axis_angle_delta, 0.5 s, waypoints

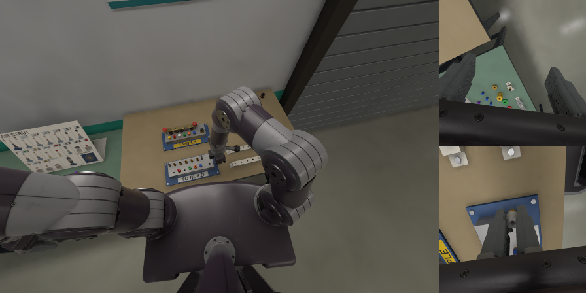R 324 -29 91, 0 -1 -100, -99 -14 0, 15. L 56 484 309, 0 -1 -100, -89 45 0, 94. Base. Camera 4 -4 866, 46 -4 -89, -9 -100 0

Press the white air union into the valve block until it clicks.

right position: -1.4 14.5 0.8; rotation: 0.95 0.31 0.06 0.9; gripper: 0.0
left position: 0.0 0.0 0.0; rotation: -0.74 -0.67 0.01 0.1
base: 0.0 0.0 0.0
